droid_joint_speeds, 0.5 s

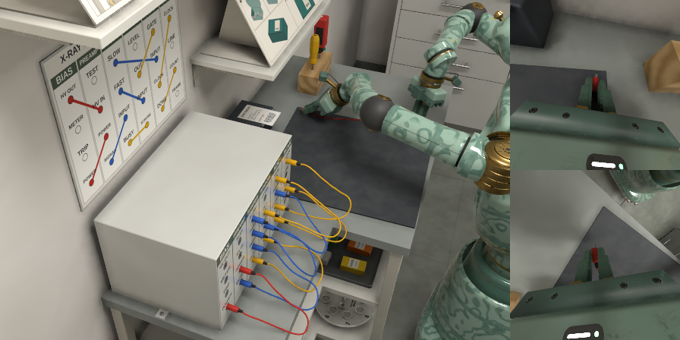R joints 116 35 -91 131 -115 96 8, 405 -79 903, 9 14 -99, -86 52 0, 12. L joints 112 1 -115 68 -149 71 -108, 740 5 861, 77 6 -63, 7 -100 -1, 12. Torso joints 189. Base. Camera 44 1374 1891, 42 -64 -65, -83 -55 0

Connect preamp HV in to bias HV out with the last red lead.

[0.16, -0.11, -0.06, -0.20, 0.22, 0.15, -0.61, 1.00, 0.35, 0.09, 0.08, 0.26, 0.21, 0.21, -0.16, 1.00, 0.000, 0.000, 0.000, 0.000]
